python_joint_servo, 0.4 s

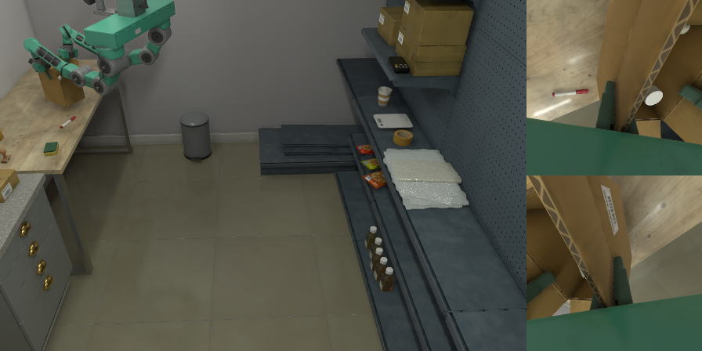R joints -14 33 31 56 131 151 148, 586 -36 1073, 4 23 -97, -17 -96 -24, 4. L joints -7 33 47 33 134 149 121, 599 105 1075, -4 -23 -97, -18 -96 24, 4. Torso joints 340. Base. Camera -1553 2079 2282, 29 -75 -60, -93 -36 0
right.servo_j([-0.243, 0.575, 0.543, 0.983, 2.287, 2.636, 2.581])
right.gripper.move(0.004)
left.servo_j([-0.122, 0.571, 0.828, 0.578, 2.333, 2.604, 2.118])
left.gripper.move(0.004)
torso.move(0.340)
base.move(0.000, 0.000, 0.000)

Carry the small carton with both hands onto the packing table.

right.servo_j([-0.239, 0.551, 0.466, 1.037, 2.383, 2.524, 2.660])
right.gripper.move(0.000)
left.servo_j([-0.119, 0.541, 0.751, 0.644, 2.408, 2.519, 2.176])
left.gripper.move(0.000)
